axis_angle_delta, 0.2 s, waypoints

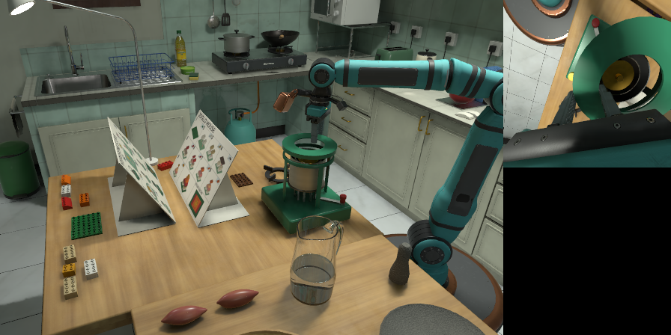R 284 -386 264, 0 0 -100, 97 24 0, 42. Base. Camera 1370 300 811, -65 -60 -47, -68 74 1

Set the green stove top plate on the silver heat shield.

position: 0.0 -0.1 -1.6; rotation: 0.24 -0.97 0.00 0.3; gripper: 3.5
